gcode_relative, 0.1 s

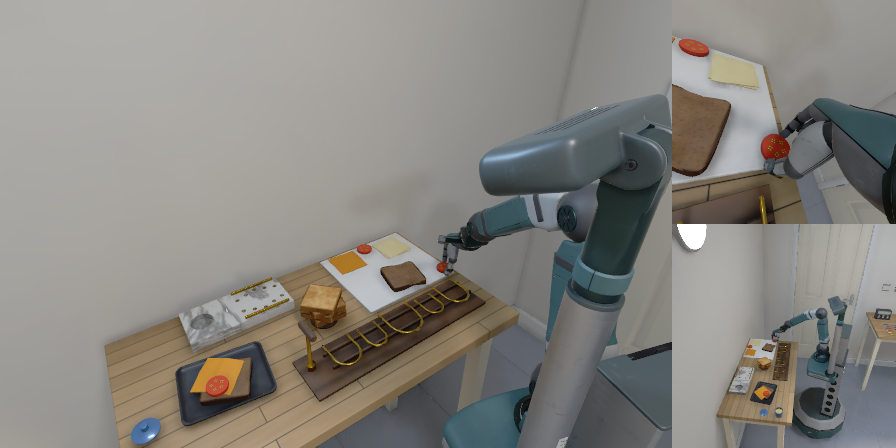R 539 -26 23, 7 18 -98, 94 -35 0, 26, tips 16 19 124, 15 76 125, 6 43 72. Camera -306 504 731, 84 -20 -50, -26 -96 -4

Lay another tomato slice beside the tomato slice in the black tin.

G91 G1 X-2.3 Y-2.5 Z0.3 A-0.1 B0.2 C-0.3 S23.0
